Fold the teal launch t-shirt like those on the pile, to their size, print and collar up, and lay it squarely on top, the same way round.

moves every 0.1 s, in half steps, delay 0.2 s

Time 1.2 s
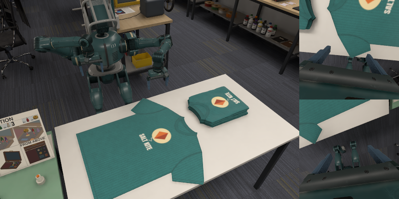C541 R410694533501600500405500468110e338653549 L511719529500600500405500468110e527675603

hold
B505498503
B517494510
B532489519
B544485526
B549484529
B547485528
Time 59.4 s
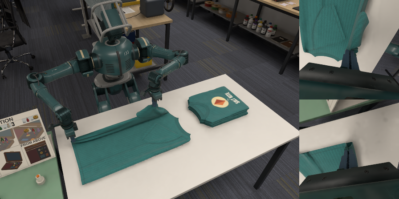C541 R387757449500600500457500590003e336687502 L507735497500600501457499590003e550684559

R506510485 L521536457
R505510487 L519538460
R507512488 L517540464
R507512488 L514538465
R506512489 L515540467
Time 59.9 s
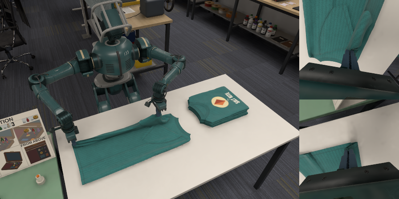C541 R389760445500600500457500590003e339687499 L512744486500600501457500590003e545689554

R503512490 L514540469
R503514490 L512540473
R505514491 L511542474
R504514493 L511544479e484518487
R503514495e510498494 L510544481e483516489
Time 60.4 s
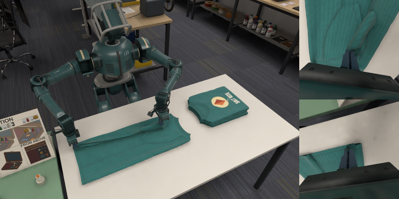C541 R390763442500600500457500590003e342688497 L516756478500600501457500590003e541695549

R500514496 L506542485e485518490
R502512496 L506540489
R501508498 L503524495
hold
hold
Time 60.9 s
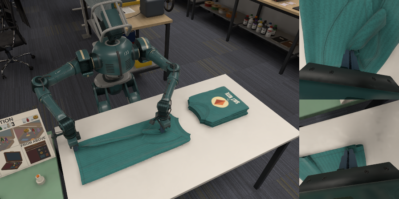C541 R391766441500600500457500590003e344688495 L518766475500600500457500590003e537700547

hold
hold
R500502500 L498500504
L495500509
R500502500 L493500512
R500502500 L493500512
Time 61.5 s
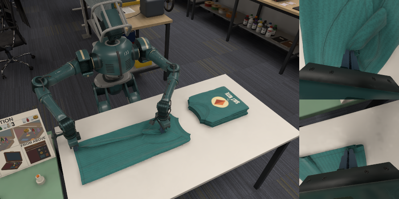C541 R391766441500600500457500590003e344688495 L517766475500600500457500590003e538700547

R500504500 L495500513
R501504498500500500515 L496502512500500500515
R501502494 L499502502
R504500488500500500525 L502500492500500500521
R507500488 L504500488
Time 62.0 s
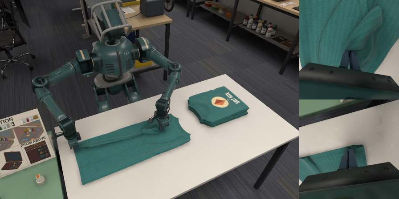C541 R391767441500600500457500590012e344688495 L516766478500600500457500590016e540700549

R507500488500500500516 L506500489500500500513
R505500487 L505500491
R507500488500500500511 L505500491500500500511
R507500488 L504500488
R506500485 L506500489
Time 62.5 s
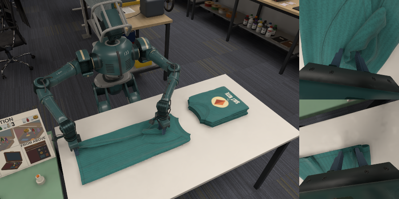C541 R393767437500600500457500590046e347689493 L518766475500600500457500590047e538700547

R509498480 L504496488
R513496475 L507490488
R512494473 L508486486
R511492474 L506484485
R510470481499500502503 L505470487500500500503
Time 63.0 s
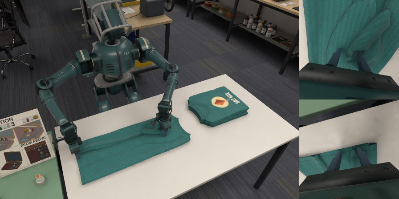C541 R395766432500600500457500590048e353689490 L519764472500600500457500590048e535700545

R508446486 L505456491
R507434490 L503448495
R506438492 L502452496
R503462495 L501470498
L500490500
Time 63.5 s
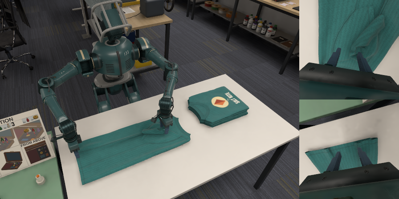C541 R398753428500600500457500590051e356685489 L520753470500600500457500590051e534695544

hold
hold
L495500504500492500503e505494503
L488500509500484500504e508494506
L486500513500478500500e511496508
L485502515500476500500e511498508
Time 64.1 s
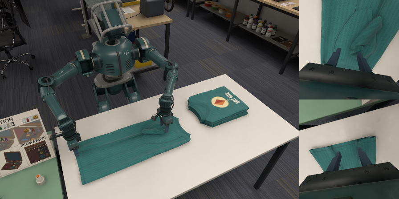C541 R398752428500600500457500590051e356685489 L520752470500600500453500588055e534693544

L485502515500474500500e511500508
L483502514500472500504e510498510
L483502516500470500500
L484502517500470500500
L483504518502468501500
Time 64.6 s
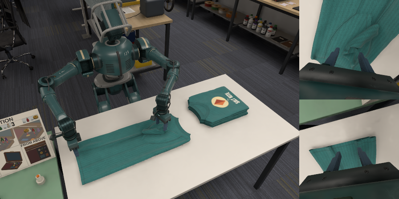C541 R398752428500600500457500590051e356685489 L515752474500600500433501574059e537693547

L482504517501466503505
L482504517500466500500
L482504517500466500500
L482506517500466500500
L482506517500464500504e507498504
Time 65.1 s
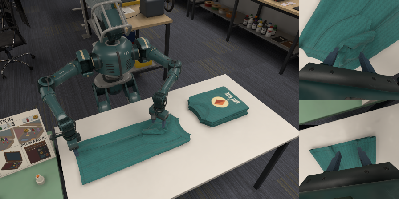C541 R398752428500600500457500590051e356685489 L510753479500600500414500550064e540693549

L484506517502464501500e508498506
L484506517502464501500e506500506
L484508517500464500500e506502506
L484508517500466500504e507502504
L487508516500466500500e506502506
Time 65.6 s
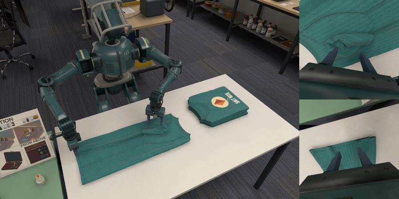C541 R398752428500600500457500590051e356685489 L506755483500600500402500519068e542693550

L488510514500466500500e505500503
L488512514500468500500
L489514512500470500504
L489516512502472501500
L492516511502472501500
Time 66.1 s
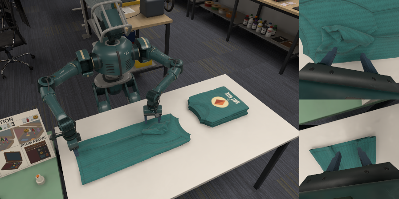C541 R398752428500600500457500590051e356685489 L502757487500600499401500488076e543694551

L492516511500474500500
L493516510500476500504
L494514508500478500500
L494514506500482500500
L496516503500488500500
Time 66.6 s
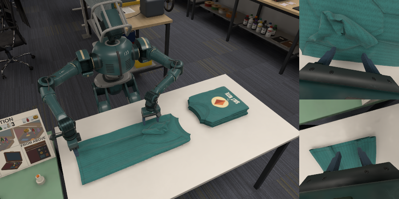C541 R398752428500600500457500590051e356685489 L500762490500600500407500464080e543697552

L501518498
L502520496
L501520494
L507512483
L512502473
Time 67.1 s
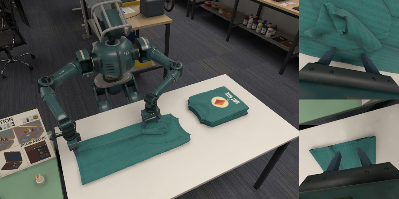C541 R398752428500600500457500590051e356685489 L499766490500600500410500457080e542699551

L515498467
L515500467e484496487
L515500467
L516498466
L516500466
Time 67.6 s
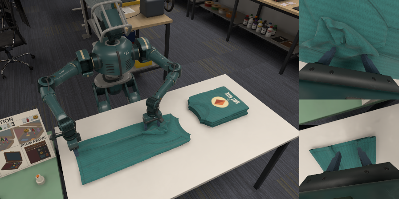C541 R398752428500600500457500590051e356685489 L503767483500600500410500457080e538699548

L515500467
L515500467
L515500467
L515500467
L515500467498500499500
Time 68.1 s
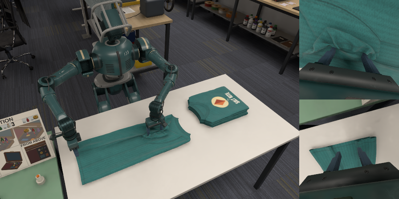C541 R398752428500600500457500590051e356685489 L507767474500600500410500457080e532701543

L515500467493500496500
L515500467487500495500
L515498467483500493500
L515498467484500491500
L514498469484500491500
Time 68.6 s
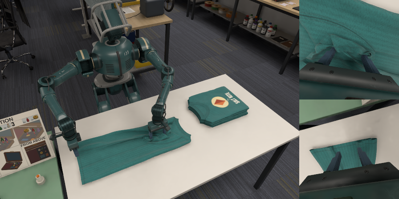C541 R398752428500600500457500590051e356685489 L511767465502600494410499457080e528701541

L516498470483500493500e501492498
L515498472483500493500
L512498473486500492500
L512500473488500493500
L512500473488500493500
